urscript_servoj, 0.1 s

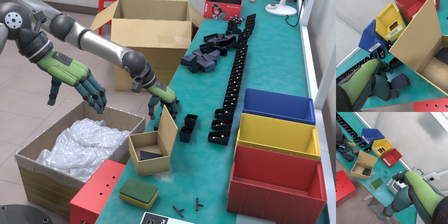R joints 58 38 -45 108 46 -91 39, 582 -167 314, 0 0 -100, 99 17 0, 96, tips 15 -12 123, 21 106 124, 4 106 125, -13 107 122, -28 104 102. L joints 52 15 -51 54 21 -63 43, 723 166 67, -5 4 -100, -99 -17 4, 33, tips 15 -14 124, 15 -80 126, 6 -43 74, -10 -40 66, -21 -39 59. Camera 912 -800 768, -14 81 -57, 98 20 4
servoj([1.0176, 0.6581, -0.7781, 1.8846, 0.8018, -1.5950, 0.6723]) # right
rq_move(0) # right
set_thumb([0.015, -0.012, 0.123]) # right
set_index([0.021, 0.106, 0.124]) # right
set_middle([0.004, 0.106, 0.125]) # right
set_ring([-0.013, 0.107, 0.122]) # right
set_little([-0.028, 0.104, 0.102]) # right
servoj([0.9154, 0.2534, -0.8918, 0.9509, 0.3588, -1.0951, 0.7520]) # left
rq_move(168) # left
set_thumb([0.015, -0.014, 0.124]) # left
set_index([0.015, -0.080, 0.126]) # left
set_middle([0.006, -0.043, 0.074]) # left
set_ring([-0.010, -0.040, 0.066]) # left
set_little([-0.021, -0.039, 0.059]) # left

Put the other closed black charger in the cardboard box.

servoj([0.9181, 0.2419, -0.8920, 0.9208, 0.3645, -1.0861, 0.7414]) # left
set_ring([-0.010, -0.040, 0.065]) # left
